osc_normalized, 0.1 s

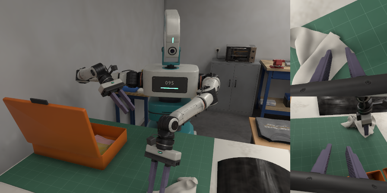R 417 -175 225, 35 68 -64, 89 -46 0, 38. L 710 -9 25, 40 -13 -91, -42 -91 -6, 36. Base. Camera 1319 63 629, -92 -16 -34, -17 99 -1

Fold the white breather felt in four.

[0.000, 0.000, 0.000, 0.000, 0.000, 0.000, 0.40, -0.005, -0.015, 0.004, -0.004, 0.002, -0.002, 0.48, 0.000, 0.000, 0.000]
